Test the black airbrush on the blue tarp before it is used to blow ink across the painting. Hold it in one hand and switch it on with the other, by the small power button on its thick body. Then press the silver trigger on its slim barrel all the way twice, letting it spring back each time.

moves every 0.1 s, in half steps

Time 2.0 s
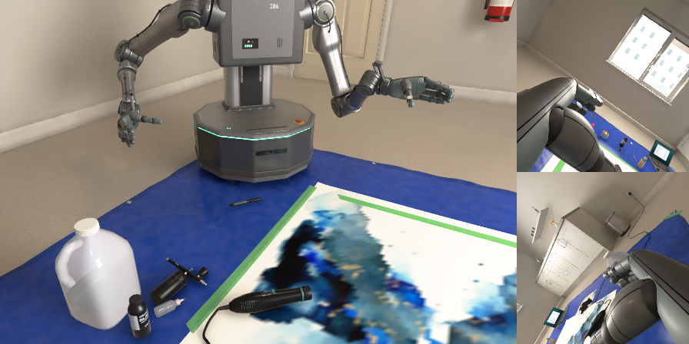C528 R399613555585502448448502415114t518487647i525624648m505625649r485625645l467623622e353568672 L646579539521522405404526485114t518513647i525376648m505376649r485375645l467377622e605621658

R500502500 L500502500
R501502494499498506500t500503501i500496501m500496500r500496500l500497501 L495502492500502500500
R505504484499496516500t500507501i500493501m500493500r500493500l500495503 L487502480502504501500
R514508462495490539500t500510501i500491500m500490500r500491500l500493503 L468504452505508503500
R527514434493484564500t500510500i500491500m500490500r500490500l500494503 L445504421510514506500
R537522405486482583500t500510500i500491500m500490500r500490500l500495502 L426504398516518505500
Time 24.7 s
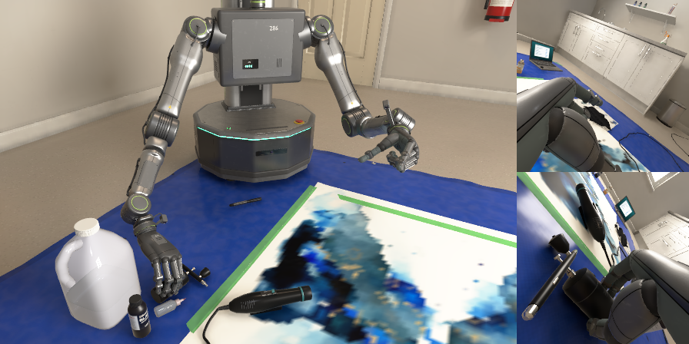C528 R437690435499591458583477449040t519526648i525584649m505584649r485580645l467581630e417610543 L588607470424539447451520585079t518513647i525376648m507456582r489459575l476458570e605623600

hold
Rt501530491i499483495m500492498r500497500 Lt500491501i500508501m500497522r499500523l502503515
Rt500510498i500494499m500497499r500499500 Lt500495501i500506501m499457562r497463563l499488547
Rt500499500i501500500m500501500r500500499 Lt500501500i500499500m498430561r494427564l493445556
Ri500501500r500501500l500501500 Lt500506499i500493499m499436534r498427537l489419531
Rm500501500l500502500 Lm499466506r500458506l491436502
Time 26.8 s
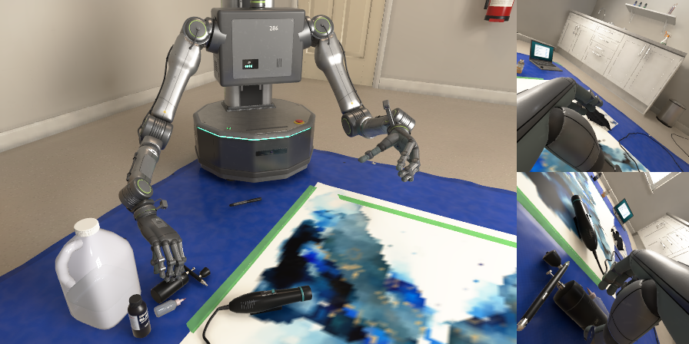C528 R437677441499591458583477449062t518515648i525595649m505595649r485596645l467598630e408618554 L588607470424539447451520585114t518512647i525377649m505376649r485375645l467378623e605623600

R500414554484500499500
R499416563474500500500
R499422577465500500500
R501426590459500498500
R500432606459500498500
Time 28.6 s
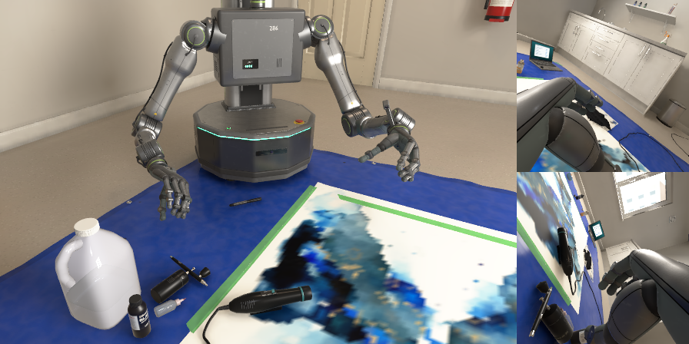C528 R437652472499571429583461460062t518516648i525595649m505595649r485596645l467598630e386630597 L588607470424539447451520585114t518512647i525377649m505376649r485375645l467378623e605623600

done
